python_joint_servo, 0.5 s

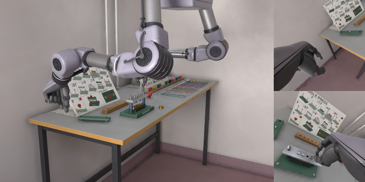R joints -24 12 115 5 -54 18, 350 -318 162, 1 9 -100, 99 -16 0, 2, tips 14 33 124, 21 56 126, 5 44 65, -12 42 58, -28 40 52. L joints -23 22 119 31 -57 -4, 354 301 181, -3 -13 -99, -97 26 0, 15, tips 15 -25 124, 22 -67 126, 5 -44 74, -11 -40 66, -27 -38 59. Torso joints 674. Base. Camera -421 1088 496, 48 -85 -23, -87 -49 0
right.servo_j([-0.424, 0.204, 2.012, 0.091, -0.938, 0.305])
right.gripper.move(0.002)
right.move_thumb(0.014, 0.033, 0.124)
right.move_index(0.021, 0.056, 0.126)
right.move_middle(0.005, 0.044, 0.065)
right.move_ring(-0.012, 0.042, 0.058)
right.move_little(-0.028, 0.040, 0.052)
left.servo_j([-0.398, 0.388, 2.070, 0.544, -1.003, -0.078])
left.gripper.move(0.015)
left.move_thumb(0.015, -0.025, 0.124)
left.move_index(0.022, -0.067, 0.126)
left.move_middle(0.005, -0.044, 0.074)
left.move_ring(-0.011, -0.040, 0.066)
left.move_little(-0.027, -0.038, 0.059)
torso.move(0.674)
base.move(0.000, 0.000, 0.000)

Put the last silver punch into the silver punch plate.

right.servo_j([-0.383, 0.099, 1.956, 0.011, -0.930, 0.282])
right.gripper.move(0.001)
right.move_thumb(0.016, 0.041, 0.122)
right.move_index(0.020, 0.048, 0.123)
right.move_middle(0.005, 0.045, 0.065)
right.move_little(-0.027, 0.039, 0.052)
left.servo_j([-0.399, 0.391, 2.069, 0.548, -1.002, -0.077])
left.move_thumb(0.015, -0.026, 0.124)
left.move_index(0.023, -0.067, 0.126)
